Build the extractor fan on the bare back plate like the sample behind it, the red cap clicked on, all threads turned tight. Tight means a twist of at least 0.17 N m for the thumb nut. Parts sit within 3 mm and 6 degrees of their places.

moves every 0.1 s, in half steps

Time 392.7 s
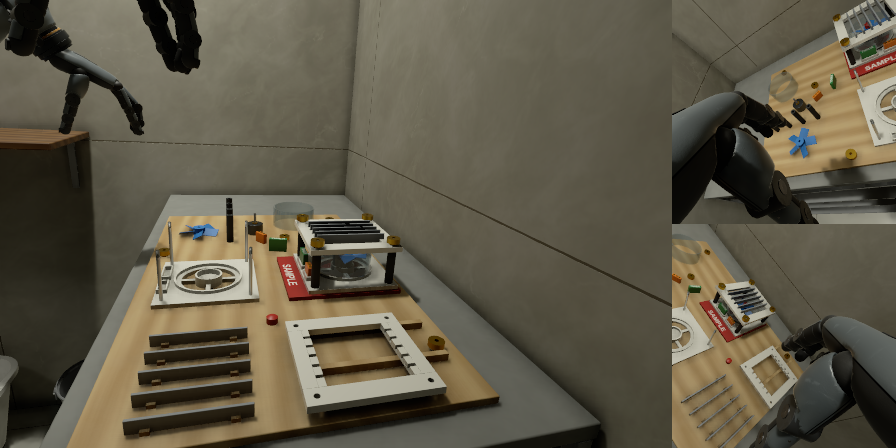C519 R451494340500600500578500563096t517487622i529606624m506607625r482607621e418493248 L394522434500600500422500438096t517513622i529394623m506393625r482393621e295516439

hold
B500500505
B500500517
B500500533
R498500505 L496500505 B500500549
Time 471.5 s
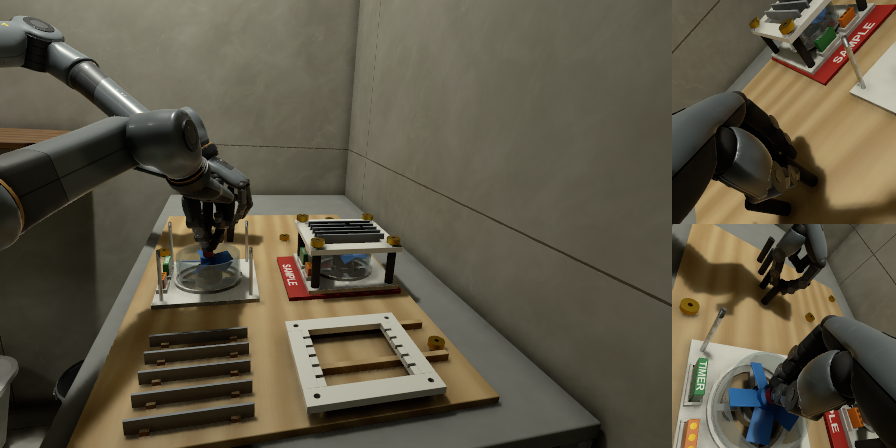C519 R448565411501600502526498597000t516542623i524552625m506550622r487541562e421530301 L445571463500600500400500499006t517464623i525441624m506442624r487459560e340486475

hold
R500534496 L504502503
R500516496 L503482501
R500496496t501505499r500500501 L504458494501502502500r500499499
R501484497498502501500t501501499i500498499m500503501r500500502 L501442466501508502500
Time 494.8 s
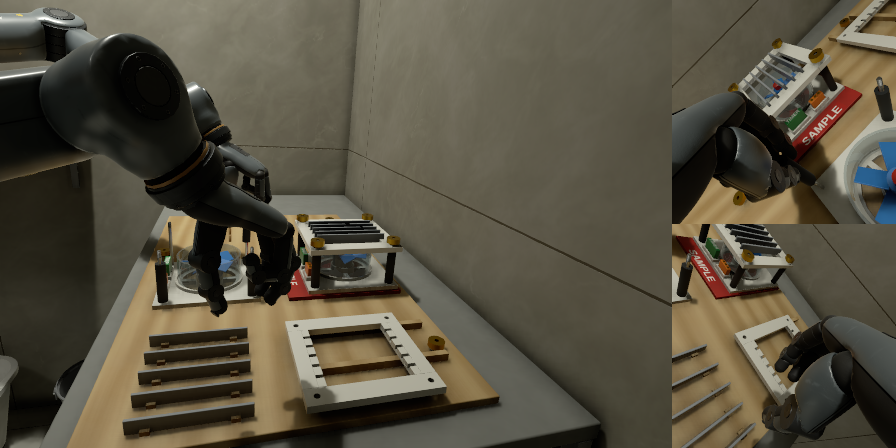C519 R481551341500600501575500566038t517520624i526574625m506574624r487540566e409520254 L461560432501600496400501498006t517465623i525442624m506443624r486457556e357481468

L500562500t501488497e513530500
L500548500t500491498i500504499m500504499e509526500
L500526500t500497500i500501500m500501500e503516501
L500510500t500500499i500499500m500499500e504504498
Lt500501500i500499500
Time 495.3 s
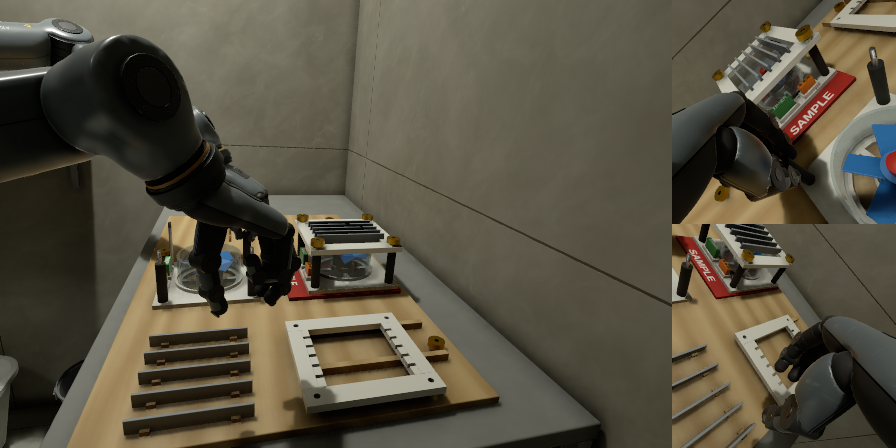C519 R481551341500600501575500566038t517520624i526574625m506574624r487540566e409520254 L461569432501600496400501498009t517466624i525441625m506442625r486457556e360486468

Lt500502499i500498499m500498499
Lt500502500i500497500m500497500
Lt500505500i501494500m500493500r500501502
L498492501t500505500r500501505
L498482501r500503506
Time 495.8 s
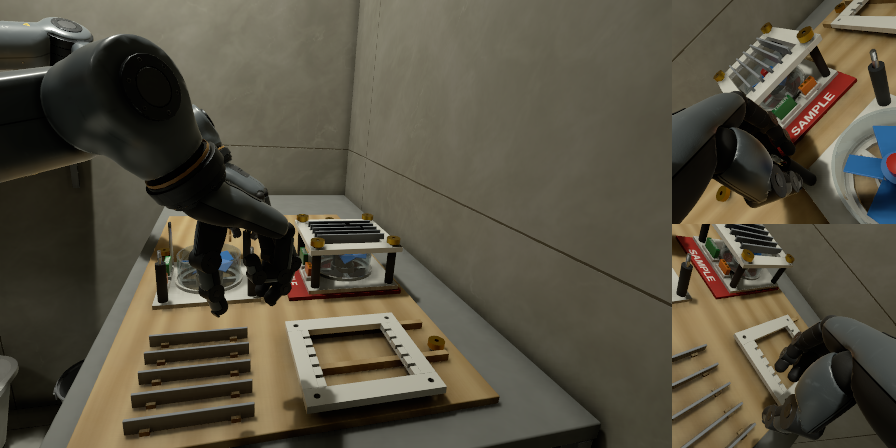C519 R481551341500600501575500566038t517520624i526574625m506574624r487540566e409521254 L461568432501600496400501498020t517471624i525435624m506435624r487458559e359485468

L500466500r500502506
L498452505r500501505
L486450534r500500504
L474456567
L464470588503500501500
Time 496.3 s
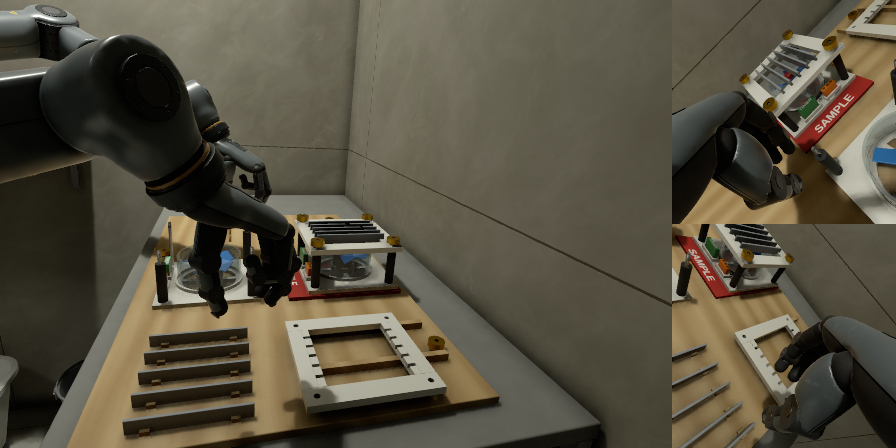C519 R481551341500600501575500566038t517520624i526574625m506574624r487540566e409521254 L457556442501600497400501498022t517472624i525434624m506434624r487460566e352480470

L461482594
L462492598e447484511
L462496598
L462500598501500502500
L462502596
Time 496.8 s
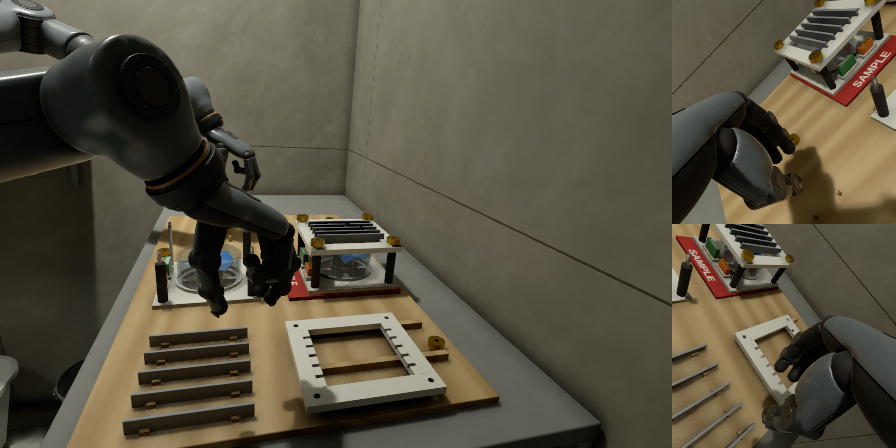C519 R481551341500600501575500566038t517520624i526574625m506574624r487540566e409520254 L447554466501600497400501498022t517472624i525434624m506434624r487460566e338477473

L462502596503500501500
L461506599
L462508598503502501500
L463510595
L468512586501500502500
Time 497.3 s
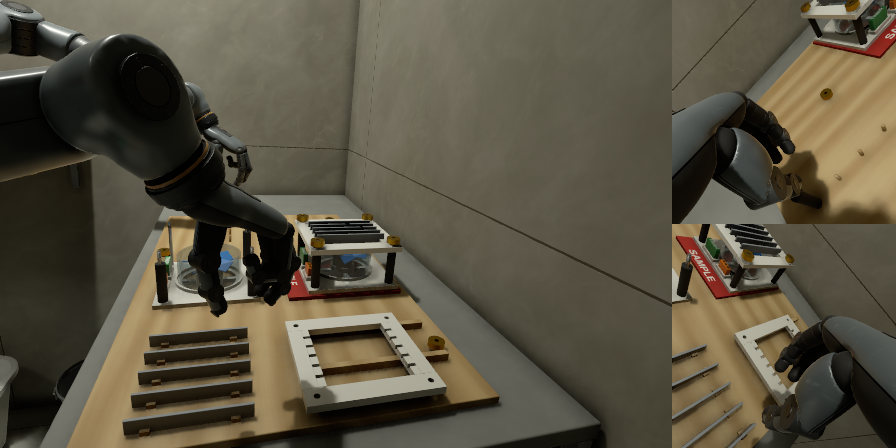C519 R481551341500600501575500566038t517520624i526574625m506574624r487540566e409520254 L436557495500600499400500499022t517472624i525434624m506434624r487460566e331478474

L471516571e503504501
L482518540503500501500
L496514513
L499510503
hold
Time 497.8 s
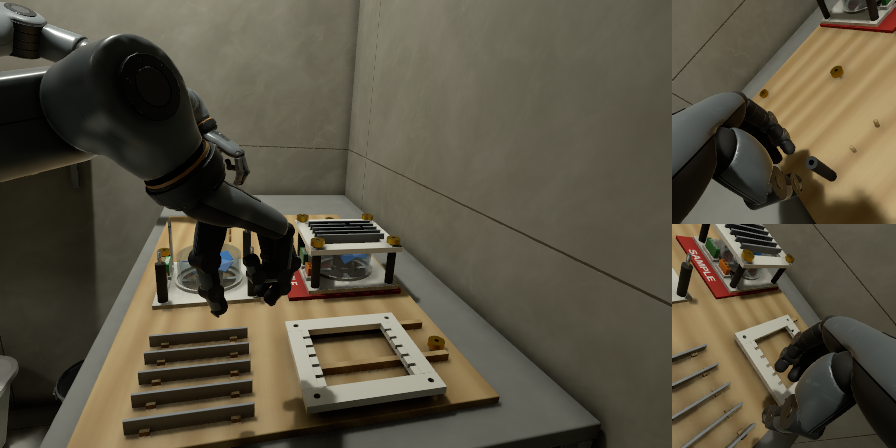C519 R481551341500600501575500566038t517520624i526574625m506574624r487540566e409520254 L433560503500600500400500499022t517472624i525434624m506434624r487460566e331479475

hold
hold
L505516484
L510534472498502501500
L509546478
L504546491t500497500i500502500m500502500
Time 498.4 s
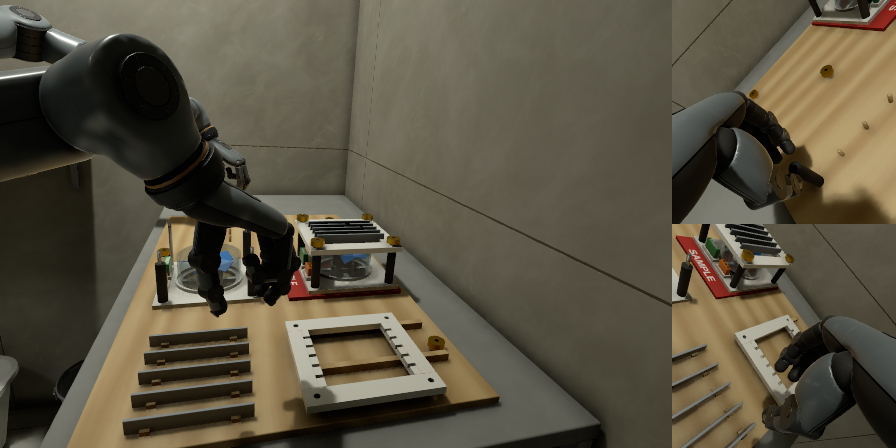C519 R481551341500600501575500566038t517520624i526574625m506574624r487540566e409520254 L434567499499600499400499500022t517472624i525434624m506434624r487460566e334481475

L501530497t500495500i500504500m500505500
L500512500t500495500i500504500
Lt500495500i500505500m500505500
Lt500495500i500505500m500505500
Lt500495500i500505500m500505500
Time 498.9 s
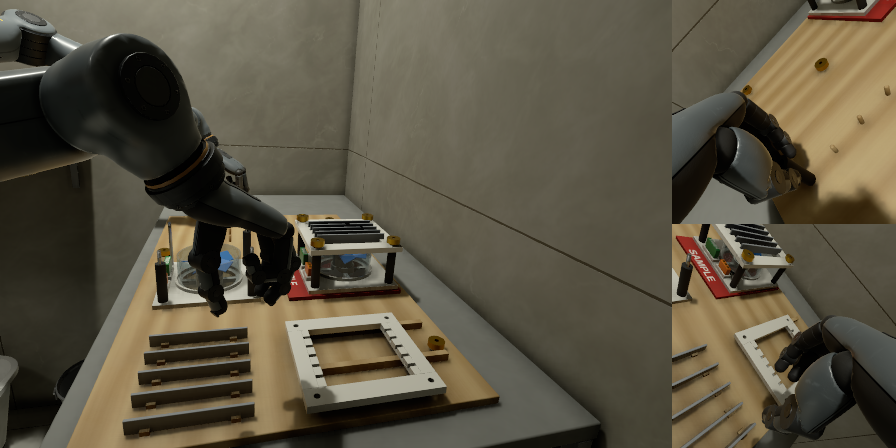C519 R481551341500600501575500566038t517520624i526574625m506574624r487540566e409520254 L434571499499600499400499499011t517467624i525439625m506440625r487460566e335482475

Lt500500499i500505500m500500499
Lt500496499i500501500m500502499
Lt501490497i500503499m500504498r500499499
Lt501486496i500504498m500506498r500500497
Lt501488496
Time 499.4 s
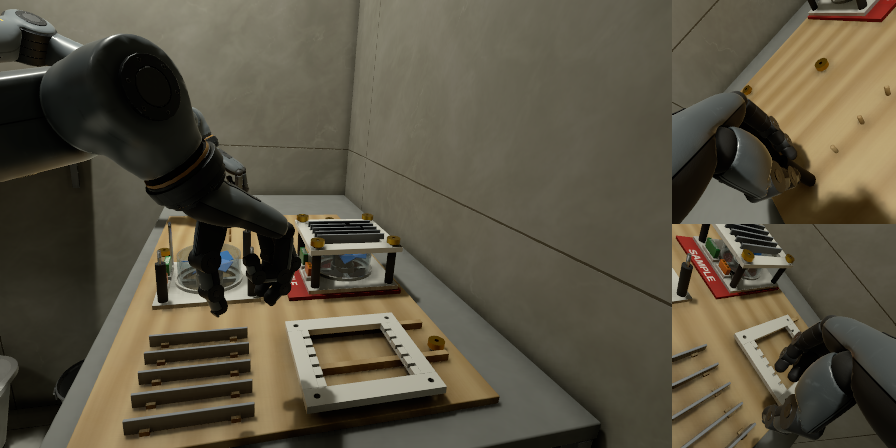C519 R481551341500600501575500566038t517520624i526574625m506574624r487540566e409520254 L434571499499600499400499499007t517465623i525442625m506441624r487460565e335482475

L500496500i500506498m500506498r500500497
L499476498r500500497
L498452492t501490497r500500497
L495438464500510500500
L491436430500522500500r500500497
